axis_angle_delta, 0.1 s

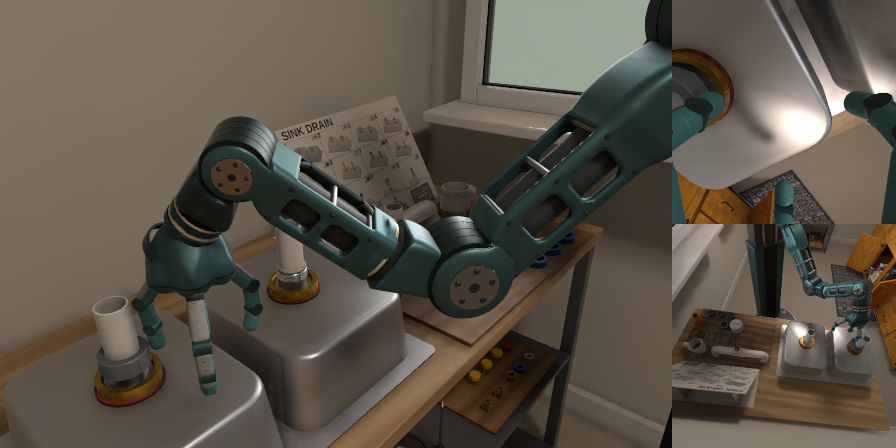R 609 39 169, 0 0 -100, -97 23 0, 111, tips 0 -63 152, 56 32 152, -55 32 152. Base. Camera 431 532 553, 3 -90 -43, -100 -2 -4

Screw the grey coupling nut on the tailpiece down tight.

position: -0.1 2.4 0.0; rotation: 0.06 1.00 0.03 0.3; gripper: 11.2; thumb: 0.0 -0.2 0.0; index: 0.1 0.0 0.0; middle: -0.1 0.0 0.0
base: 0.0 0.0 0.0
